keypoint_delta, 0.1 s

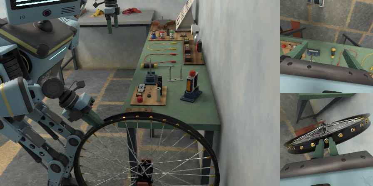R -176 532 776, 63 78 5, 77 -61 -21, 16. L -167 362 1466, 0 100 0, 19 0 98, 110. Base. Camera 1462, -2 47 88, 100 5 0

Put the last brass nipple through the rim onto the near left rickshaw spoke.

R497497499493505502507495498 L500500500 B500500500
